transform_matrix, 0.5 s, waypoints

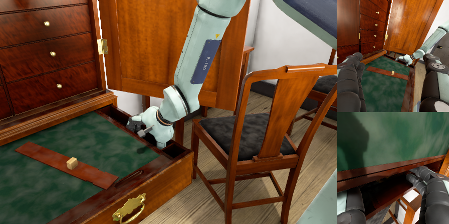R 716 -145 756, 60 0 -80, 80 0 60, 75, tips 0 -49 177, 15 49 178, -15 48 178. L 672 330 1051, 37 -92 -7, -88 -38 30, 152, tips 0 92 177, 15 -91 178, -15 -91 178. Camera 114 333 1305, 62 -61 -49, -70 -71 1
right matrix: 0.003 0.799 0.602 0.716 1.000 -0.002 -0.003 -0.145 -0.001 0.602 -0.799 0.756; gripper: 0.075; thumb: 0.000 -0.049 0.177; index: 0.015 0.049 0.178; middle: -0.015 0.048 0.178
left matrix: 0.303 -0.876 0.375 0.672 0.050 -0.378 -0.924 0.330 0.952 0.299 -0.070 1.051; gripper: 0.152; thumb: 0.000 0.092 0.177; index: 0.015 -0.091 0.178; middle: -0.015 -0.091 0.178

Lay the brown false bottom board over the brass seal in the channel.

right matrix: 0.003 0.803 0.597 0.718 1.000 -0.004 0.000 -0.151 0.002 0.597 -0.803 0.848
left matrix: 0.302 -0.876 0.375 0.672 0.050 -0.378 -0.924 0.330 0.952 0.298 -0.070 1.051
